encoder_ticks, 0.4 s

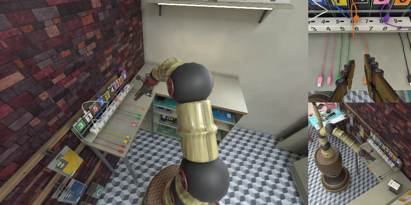R joints 23 2 35 87 43 46 90, 656 -118 152, 45 34 -83, 63 -77 2, 22. Torso joints 112. Base. Camera 43 144 766, 58 -39 -72, -56 -83 0
2310,2069,2449,3036,2533,2571,3067,22,112,0,0,2048

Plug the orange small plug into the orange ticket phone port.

2247,2169,2362,2981,2132,2678,3388,22,112,0,0,2048
